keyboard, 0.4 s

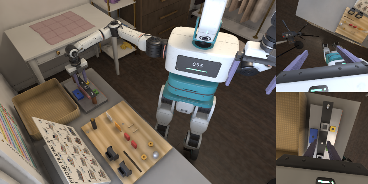R -390 935 926, 0 100 0, 76 0 65, 45. L 398 516 490, 0 100 0, -95 0 32, 128. Base. Camera 1052, -1 75 67, 100 1 0

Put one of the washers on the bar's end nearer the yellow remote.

R> r17 s1 z6
